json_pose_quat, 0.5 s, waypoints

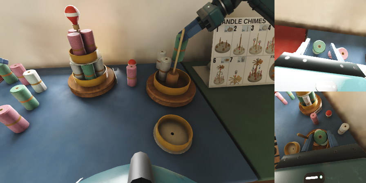R 593 -156 231, 12 69 -71, 98 -17 0, 44. L 596 649 113, 71 0 -71, 0 -100 0, 66. Base. Head 1 43. Camera 112 2 394, 73 2 -68, 2 -100 0
{"right": {"position": [0.593, -0.156, 0.231], "rotation": [0.243, -0.708, -0.595, -0.292], "gripper": 0.044}, "left": {"position": [0.596, 0.649, 0.113], "rotation": [0.001, 0.924, -0.001, 0.383], "gripper": 0.066}, "base": [0.000, 0.000, 0.000], "head": [0.022, 0.752]}

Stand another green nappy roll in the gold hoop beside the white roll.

{"right": {"position": [0.592, -0.157, 0.170], "rotation": [0.243, -0.709, -0.594, -0.292], "gripper": 0.042}, "left": {"position": [0.595, 0.649, 0.097], "gripper": 0.041}}
